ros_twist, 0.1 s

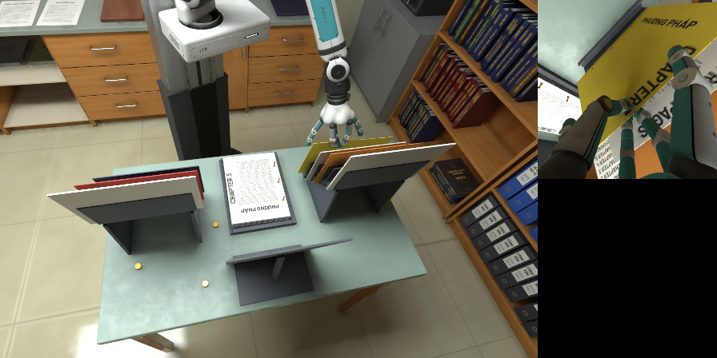R 603 205 253, 36 3 -93, 84 -44 31, 0, tips 0 -6 145, 89 -29 145, 6 7 147, -5 7 147, -94 -31 144. Base. Camera 990 -401 978, -43 37 -82, 56 83 8

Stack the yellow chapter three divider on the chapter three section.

twist: {linear: {x: -0.012, y: -0.078, z: 0.093}, angular: {x: 0.06, y: 0.14, z: 0.03}}
gripper: {position: 0.009}
thumb: {thumb_x: 0.000, thumb_y: 0.000, thumb_z: 0.000}
index: {index_x: 0.000, index_y: 0.000, index_z: 0.000}
middle: {middle_x: 0.000, middle_y: 0.000, middle_z: 0.000}
ring: {ring_x: 0.000, ring_y: 0.000, ring_z: 0.000}
little: {little_x: 0.000, little_y: 0.000, little_z: 0.000}
cmd_vel: {linear: {x: 0.000, y: 0.000}, angular: {z: 0.00}}
